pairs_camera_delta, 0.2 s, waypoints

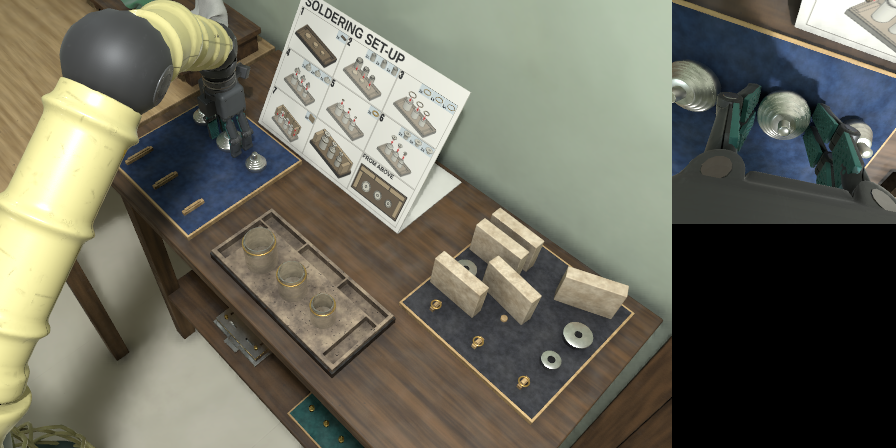R -223 -184 1333, 0 61 80, 69 58 -44, 63. Camera 977, 0 -61 -79

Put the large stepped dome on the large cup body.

position x=+0 y=-6 z=-8 rotation rx=-0.3 ry=+0.1 rz=+0.0 grip=-10
